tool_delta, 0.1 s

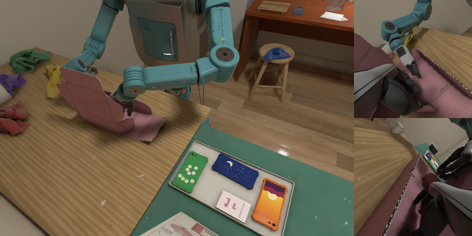R -367 655 631, -7 99 -12, 82 -1 -57, 40, tips 15 9 115, 15 84 116, 6 43 74. L -241 573 549, 0 100 0, 91 0 -42, 17, tips 15 -31 124, 21 -63 125, 5 -63 125. Base. Camera 664, -5 75 66, 100 6 0

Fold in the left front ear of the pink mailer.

R503498513501501500499t501501501i501501501m500500499 L499511501504490499491t500495500i500504500m500505500
